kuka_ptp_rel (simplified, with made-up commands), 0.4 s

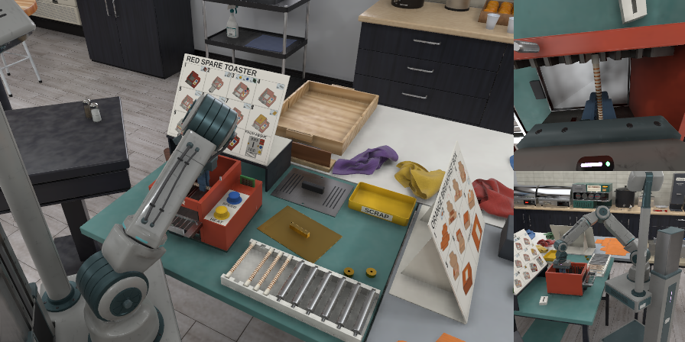R joints -21 44 51 100 -41 57 -46, 352 432 94, 0 -1 -100, 72 69 0, 9. Torso joints 440. Base. Camera 136 -634 913, 28 77 -58, 94 -35 0

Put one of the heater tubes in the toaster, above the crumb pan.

PTP_REL {A1 -0.90, A2 1.57, A3 -1.61, A4 0.62, A5 -1.28, A6 -2.07, A7 1.23}
GRIP(24.2)
